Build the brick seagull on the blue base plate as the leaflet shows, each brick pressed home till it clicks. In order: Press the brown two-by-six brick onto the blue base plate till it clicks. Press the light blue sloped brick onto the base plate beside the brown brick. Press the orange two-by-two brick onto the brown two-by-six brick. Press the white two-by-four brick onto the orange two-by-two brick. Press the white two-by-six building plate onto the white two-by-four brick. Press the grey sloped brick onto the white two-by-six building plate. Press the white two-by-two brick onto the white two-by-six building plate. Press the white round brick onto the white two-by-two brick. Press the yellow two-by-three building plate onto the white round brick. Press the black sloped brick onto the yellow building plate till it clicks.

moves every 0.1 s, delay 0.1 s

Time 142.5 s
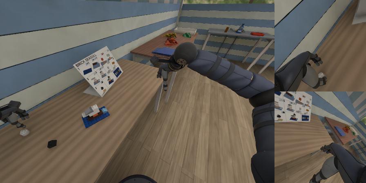C542 R534577356500600500486500599096t515488623i521606624m504606625r487607622l472604602e610554303 L345615310500600500558500419044t515483624i524424625m506424625r490459566l478461560e370580211

L475518492
L486516495
L494511498500501500500
L498506499
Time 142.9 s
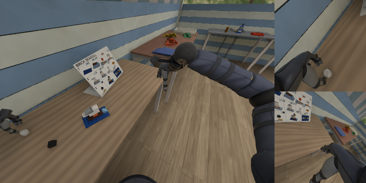C542 R534577356500600500486500599096t515488623i521606624m504606625r487607622l472604602e610554303 L338622307500600500557500418044t515483624i524424625m506424625r490459566l478461560e371583210

hold
hold
hold
L501506500500499500500
L501512500500498500500
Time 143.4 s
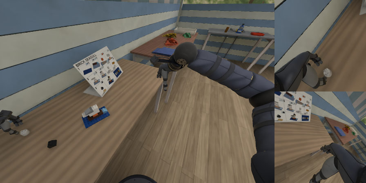C542 R534577356500600500486500599096t515488623i521606624m504606625r487607622l472604602e610554303 L337623307500600500558500418044t515483624i524424625m506424625r490459566l478461560e371584210

L500516500500498500500
L500517500500498500500
L500515500
L500512500t500496500i500504500m500504500
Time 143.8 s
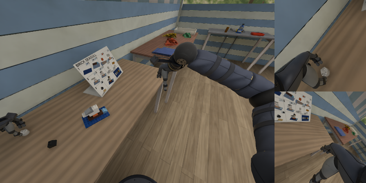C542 R534577356500600500486500599096t515488623i521606624m504606625r487607622l472604602e610554303 L337630308500600500560500420044t515483624i524424625m506424625r490459566l478461560e372586210

L500508500m500505500
L500504500t500496500i500504500
L500501500t500497500i500504500m500505500
Lt500497500i500504500m500504500
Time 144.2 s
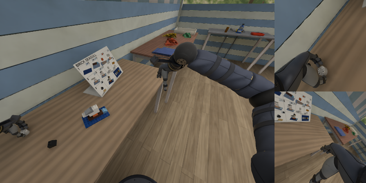C542 R534577356500600500486500599096t515488623i521606624m504606625r487607622l472604602e610554303 L337632308500600500560500420036t515479624i524428625m506429625r490459566l478461560e373587210

Lt500497500i500504500m500505500
L500500500t500497500i500504500m500505500
Lt500497500i500504500m500505500
Lt500501500i500504500m500499500
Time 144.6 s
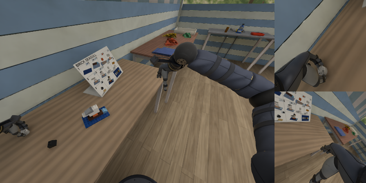C542 R534577356500600500486500599096t515488623i521606624m504606625r487607622l472604602e610554303 L337632308500600500560500420028t515477624i524433625m506434625r490459566l478461560e373587210

Li500505500m500499500
L500497500500499500500t500495500i500501500m500503499
L501492500t501489498i499502499m500506498r500500497l501500498
L504484501t501492499i499500499m500504499
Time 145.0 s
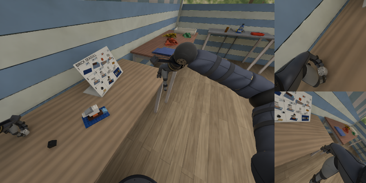C542 R534577356500600500486500599096t515488623i521606624m504606625r487607622l472604602e610554303 L337631308500600500561500420027t515476624i524435626m506435625r490459565l479461559e373587210

L509479503t501493499i499502499r500500497l501500497
L520476506t501492499i500504499m500504499r500500497e495489503
L531474510500499500500t500492498r500500497l500500498
L540475512m500505498r500500497l500500498
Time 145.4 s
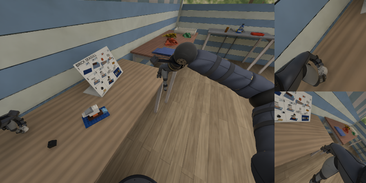C542 R534577356500600500486500599096t515488623i521606624m504606625r487607622l472604602e610554303 L344622310500600500561500421026t515476624i524434625m506435625r490460562l479461556e371583211

L545478514500499500500t500491498r500500497l500500498
L547480515t501489498i499505499m500506498l500499498
L548482516t501488498m500506498r500499497l500499498
L549484516l500499498
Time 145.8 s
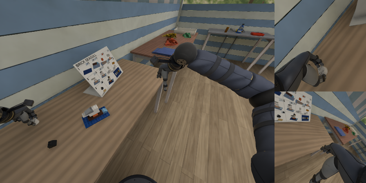C542 R534577356500600500486500599096t515488623i521606624m504606625r487607622l472604602e610554303 L366612317500600500562500421025t515475624i524435625m506435625r490459558l479460553e369580219

L549485516500499500500l500499498
L549486516i499506498r499499499
L550486516
L550487516500500499500
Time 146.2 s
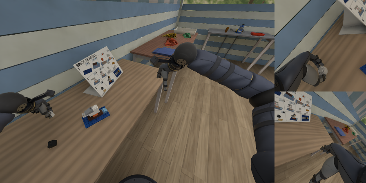C542 R534577356500600500486500599096t515488623i521606624m504606625r487607622l472604602e610554303 L388606325499600500563501422025t515475624i524435625m506435625r490458556l478459551e373587236

L550489517t501488497i499505499r500499499
L551491517
L551492516500499500500
L551494516e523497544
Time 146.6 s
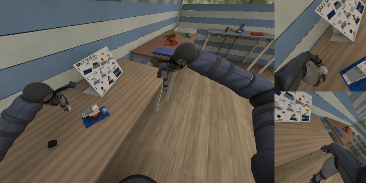C542 R534577356500600500486500599096t515488623i521606624m504606625r487607622l472604602e610554303 L407602332500600500563500422025t515475624i524435625m506435625r490458556l478459551e383593257

L550497516e516485539
L545502514e514484533
L538507512500499499500e513487526
L526513508e508492515
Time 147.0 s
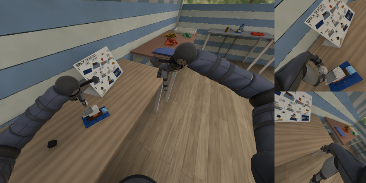C542 R534577356500600500486500599096t515488623i521606624m504606625r487607622l472604602e609554303 L428601339499600500564501423025t515475624i524435625m506435625r490458556l478459551e390587273

L515515505e505499506
L506513502t500491498i499505499r500499500
L501509500t500493498i499504499m500505498
hold
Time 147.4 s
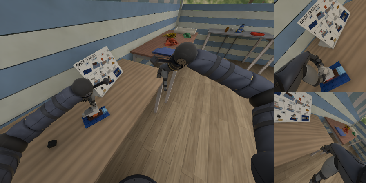C542 R534577356500600500486500599096t515488623i521606624m504606625r487607622l472604602e610554303 L434607341500600500564500423026t515476624i524435625m506435625r490457556l478459551e391588274

L500501500500500500500t500492498i500503499
Lm500504499
hold
hold
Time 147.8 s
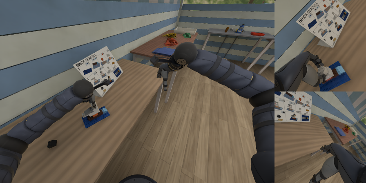C542 R534577356500600500486500599096t515488623i521606624m504606625r487607622l472604602e610554303 L434608341500600500564500423026t515476624i524435625m507435625r490457556l478459551e391588274

hold
L500501499500499500500
L500502499
L500503499
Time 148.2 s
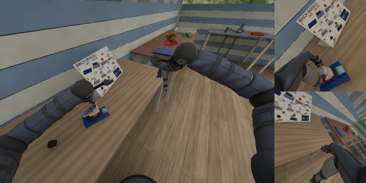C542 R534577356500600500486500599096t515488623i521606624m504606625r487607622l472604602e610554303 L434608340500600500565500424026t515476624i524435625m507435625r490457556l478459551e391588274

L500503500
L500503500
L500502500
hold
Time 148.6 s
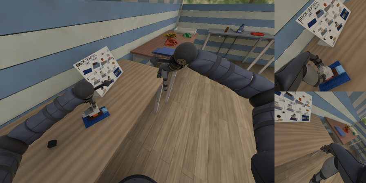C542 R534577356500600500486500599096t515488623i521606624m504606625r487607622l472604602e610554303 L434609341500600500565500424026t515476624i524435625m507435625r490457556l478459551e391588273

hold
L499504499t501486497i499506498m499507497
L499507499t502479495i498509498m499511496
L499509499t503476493i498511497m499512495
L499511499t503473491i498512496m500513495
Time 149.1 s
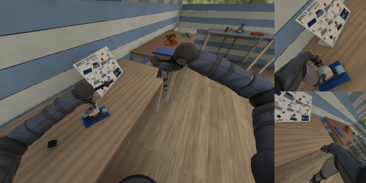C542 R534577356500600500486500599096t515488623i521606624m504606625r487607622l472604602e609554304 L434610341500600501565500424024t515475624i524435625m506436625r490457556l478459551e391589273

L498512499t503471490i498514495m500514494
L498514499
hold
L498514499m499514495
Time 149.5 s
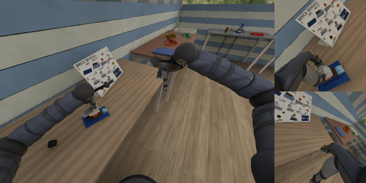C542 R534577356500600500486500599096t515488623i521606624m504606625r487607622l472604602e609554304 L433611341500600502565501424024t515474624i524436625m506436624r490457556l478459551e390590273

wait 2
L498510499
L499507500
L499504500
L499501500t502478493i498510497m499511496
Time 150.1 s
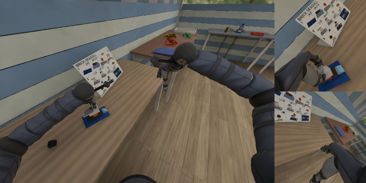C542 R534577356500600500486500599096t515488623i521606624m504606625r487607622l472604602e609554304 L434610341500600501565500424024t515474624i524435625m506436624r490457556l478459551e391589273

L499500500t501492498i499504499m500504499
L499500500t500501500i500499500m500499500
L500499500t500502500i500498500m501498500
L500498500t500502500i500497500m500497500
L500494500t500503500i500496500m500496500
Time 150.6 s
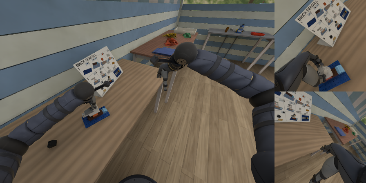C542 R534577356500600500486500599096t515488623i521606624m504606625r487607622l472604602e610554303 L434610340500600500565500424029t515477624i524433625m506433625r490457556l478459551e391589273

L500489500t500507500i500492500m500491500r500502503l500501502
L500484499t500505500l501502505e496486505
L499482497i500495500r500502507l500501504e492479505
L497483496r500500504e491479503
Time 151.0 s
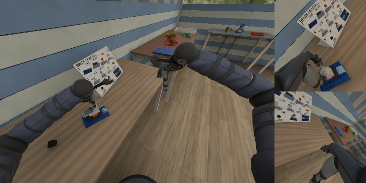C542 R534577356500600500486500599096t515488623i521606624m504606625r487607622l472604602e610554303 L434605340500600500565500424042t515483624i524426625m506425625r490459559l478460555e390584275

L496486495r500500503l500500502e492482501
L498492497r500500502e494488500
hold
Lr500500502l500500502
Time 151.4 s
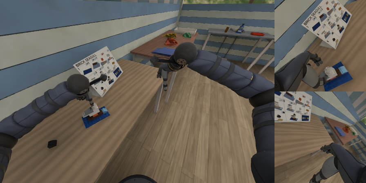C542 R534577356500600500486500599096t515488623i521606624m504606625r487607622l472604602e610554303 L433600339500600500565500424044t515483624i524424625m506424625r490459563l478460557e387578275

L500500500r500500502
hold
Lt500503501i499495501m499504499
Lt500512502i497485502m499519488
Lt500520501i495478501m499527471
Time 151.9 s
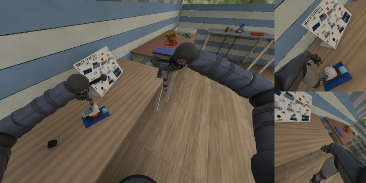C542 R534577356500600500486500599096t515488623i521606624m504606625r487607622l472604602e610554303 L433600339500600500565500424048t515487625i523418626m506432622r490459566l478460559e387578275

Lt500522499i494480499m500526458l501500501
Lt500517497i494486496m501511467r500501501
Lm501504480l501501501
hold
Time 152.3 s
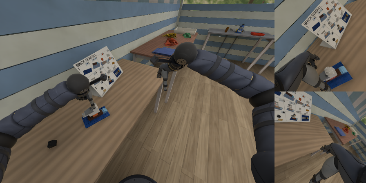C542 R534577356500600500486500599096t515488623i521606624m504606625r487607622l472604602e610554303 L433600339500600500565500424068t515510623i516399625m506456578r490460566l479461560e387579275

Lm500501496
Lt500501500
hold
L499500499500502500500t500488501i500506500
L496501495501506500500t500485501i500511500e488492490
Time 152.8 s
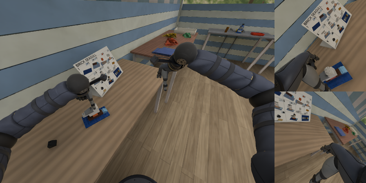C542 R534577356500600500486500599096t515488623i521606624m504606625r487607622l472604602e610554303 L433600339500600500565500424069t515512623i515399625m506457574r490460567l479461560e387578274

L492503489501510499500t500487501e479488480
L487505482501512499500t500491496i500510490e475491470
L482506476501512499500t501489490i501512483
L475507470500512499500t501488483i501511484
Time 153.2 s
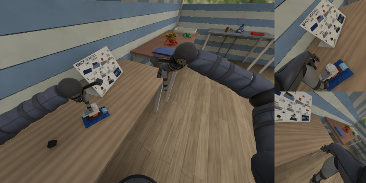C542 R534577356500600500486500599096t515488623i521606624m504606625r487607622l472604602e610554303 L428602333501600501552501415043t515494623i515415620m506457574r490460567l479461560e376575262

L469509465500512499500t500491486i500503493
L466508462501512498500t499497492i500502497
L464507461501512498500t499501500i500501499r500500499
L464507461500512499500t500495499i501508497m500500498r500499498l500499498
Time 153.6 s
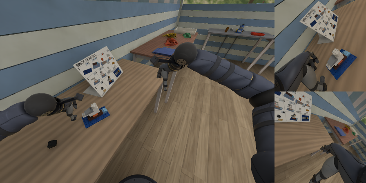C542 R534577356500600500486500599096t515488623i521606624m504606625r487607622l472604602e610554303 L415605317503600502536501407029t516484607i516423608m506457574r490460567l479461560e365563231

L464507461500512499500t500499499i500501500m501500500r500499500l500500499
L464507461500512498500m500500501
L464506460500512498500m500500501r500500501l500500501e518442442
L465506459501512498500e524449452
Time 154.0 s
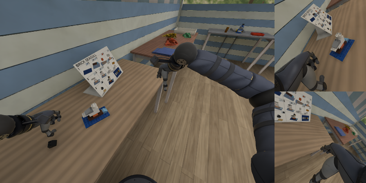C542 R534577356500600500486500599096t515488623i521606624m504606625r487607622l472604602e610554303 L400609299505600501518500402027t516482607i516425607m506457574r490459566l479461559e368537202

L468506462501512498500i500499500e524454465
L474505467500510499500e521462480
L477505472500508500500e515481482
L478505472500508500500e512503473
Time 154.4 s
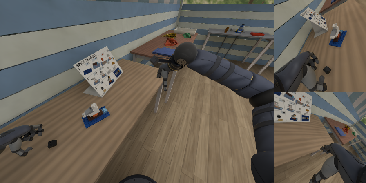C542 R534577356500600500486500599096t515488623i521606624m504606625r487607622l472604602e609554303 L386612282507600501501501400028t516483606i516424607m506457574r490459566l479461560e377521190

L478506468500509499500e511520465
L478508463500510498500
L478510459500512498500
L479513456500513499500
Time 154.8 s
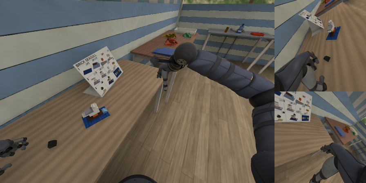C542 R534577356500600500486500599096t515488623i521606624m504606625r487607622l472604602e610554303 L378615268509600500489501401028t516483606i516424607m506457574r490459566l479461560e384532174

L482516456500513499500
L485518457500513499500
L490520464499513499500
L495521473499512499500
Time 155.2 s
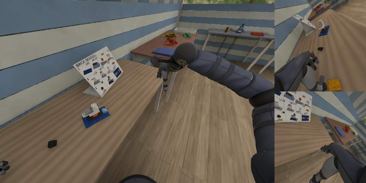C542 R534577356500600500486500599096t515488623i521606624m504606625r487607622l472604602e610554303 L370623247511599499468502405028t516483606i516424607m506457574r490459566l479461560e389542165

L498518485499510499500
L499513494499508499500
L500507498499505500500
hold
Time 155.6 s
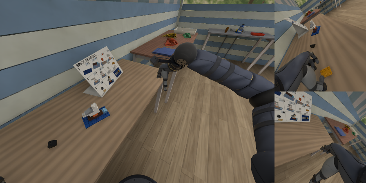C542 R534577356500600500486500599096t515488623i521606624m504606625r487607622l472604602e610554303 L370629243512599497457502410028t516483606i516424607m506457574r490459566l479461560e388545165

L500500500
hold
hold
L500505500500501500500
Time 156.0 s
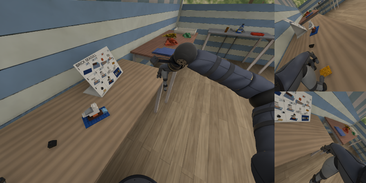C542 R534577356500600500486500599096t515488623i521606624m504606625r487607622l472604602e610554303 L370629243512599496457502410028t516483606i516424607m506457574r490459566l479461560e388545166

L500511500
L500515501500501500500
L500517501500502500500
L500516500
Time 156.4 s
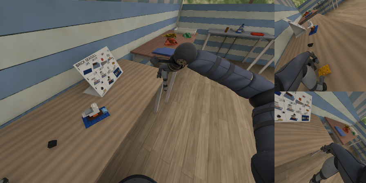C542 R534577356500600500486500599096t515488623i521606624m504606625r487607622l472604602e610554303 L370634243512599496455502411028t516483606i516424607m506457574r490459566l479461560e386548168

L500512500
L500508500
L500505500
Lt500498500i500502500
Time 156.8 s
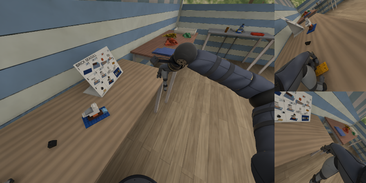C542 R534577356500600500486500599096t515488623i521606624m504606625r487607622l472604602e609554303 L370639243512599496455502411028t516483606i516424607m506457574r490459566l479461560e385549169

Lt501495500i501505500
L500503500
Li501505500
Lt500496500i500505500
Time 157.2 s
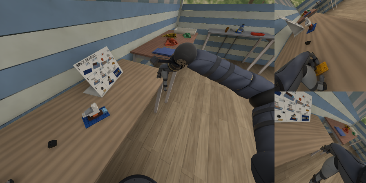C542 R534577356500600500486500599096t515488623i521606624m504606625r487607622l472604602e609554303 L369639243511599496455501411023t517480606i517429607m506457574r490459566l479461560e384549169

Li500505500
Lt500502500i501505500
Lt500502501i501505500
Li501505500
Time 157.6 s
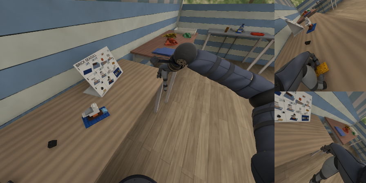C542 R534577356500600500486500599096t515488623i521606624m504606625r487607622l472604602e609554303 L370639243511599496455501411019t517480605i518434608m506457574r490459566l479461560e384549169

Li500505500
Lt500499500i500501499m500500499r500500499l500500499
Lt500498500i500501499m500500497r500500497l500500497
Lm500500497
Lt499497500i500503499m500500497r500500497l501500497
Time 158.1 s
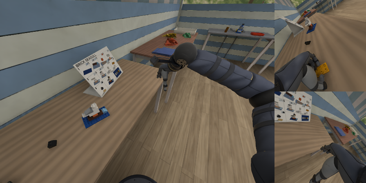C542 R534577356500600500486500599096t515488623i521606624m504606625r487607622l472604602e609554303 L369639243511599496455501411018t517479606i518436608m506457572r490460564l478461557e384549169

Lm500500497r500500497l501499498
Lm500500497l500499498
Lt500498500m500500497r500500497l500499498
hold
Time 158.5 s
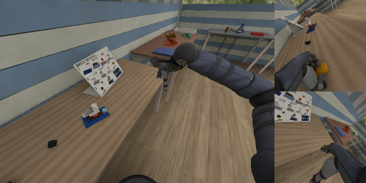C542 R534577356500600500486500599096t515488623i521606624m504606625r487607622l472604602e609554303 L369639243511599496455501411017t517478606i518436608m506456568r491460560l479460554e384549169

hold
L501500501m500499499r499499499
L501497501
L500493501501495500500
L500488502501490500500
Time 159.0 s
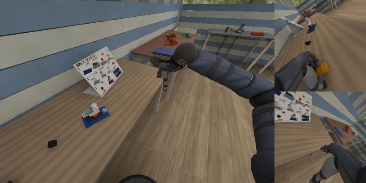C542 R534577356500600500486500599096t515488623i521606624m504606625r487607622l472604602e610554303 L370637243511599497457502410018t517478607i518436608m506456566r490459559l479459554e386549168

L502483507500488500500
L503479515500488500500
L506477527500488500500
L509476536500488500500
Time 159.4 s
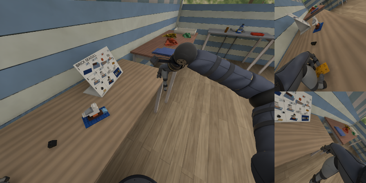C542 R534577356500600500486500599096t515488623i521606624m504606625r487607622l472604602e610554303 L370630248512599499472502404018t517478607i518436608m506456566r490459559l479459554e387543167

L514477542500488500500
L519478545500488500500
L523479545500488500500
L524482542500489500500
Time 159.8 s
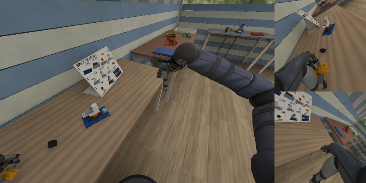C542 R534577356500600500486500599096t515488623i521606624m504606625r487607622l472604602e610554303 L377620267512599500490501401018t517478607i518436608m506456566r490459559l479459554e380531178

L522486536501490500500e490466540
L519489529501491499500e494468539
L518490525500493499500e495477533
L521490527500493499500e491502520
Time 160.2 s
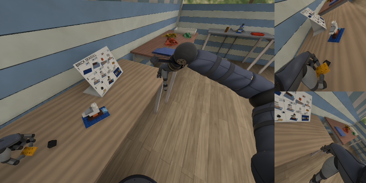C542 R534577356500600500486500599096t515488623i521606624m504606625r487607622l472604602e609554303 L387613283512599502504501400018t517478607i518436608m506456566r490459559l479459554e376518195

L526488533501490499500e484532511
L528486539501488500500
L530485542501487501500
L533487542501487500500
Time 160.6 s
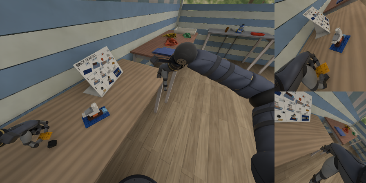C542 R534577356500600500486500599096t515488623i521606624m504606625r487607622l472604602e610554304 L399608300512599504520502402018t517478607i518436608m506456566r490459559l479459554e368536204

L535488542500487500500t499498499
L535489541500487500500
L536491540500488500500
L537493540500488500500
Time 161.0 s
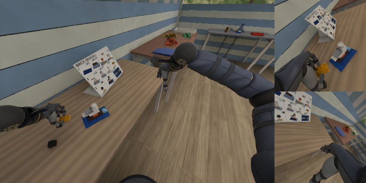C542 R534577356500600500486500599096t515488623i521606624m504606625r487607622l472604602e610554303 L412603317511599507536502407018t516478607i518436608m506456566r490459559l479459554e365565231

L538495540500488501500e529543577
L537499539500488501500e535528571
L533503534500488501500
L526508527500489500500
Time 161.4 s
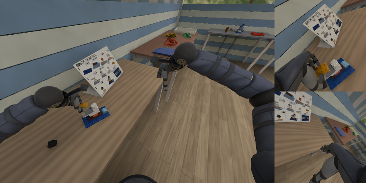C542 R534577356500600500486500599096t515488623i521606624m504606625r487607622l472604602e609554303 L428601334509599509553502415018t516478607i518436608m506456566r490459559l479459554e378580262

L516513518500491500500
L508514510500494500500
L503511503
L501507500
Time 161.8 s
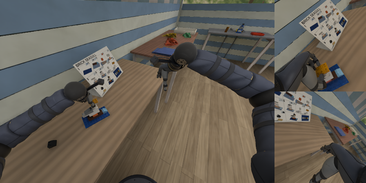C542 R534577356500600500486500599096t515488623i521606624m504606625r487607622l472604602e610554303 L434607342508599509563502422018t516478607i518436608m506456566r490459559l479459554e385584269

hold
hold
hold
L500501500500499500500
L499502499
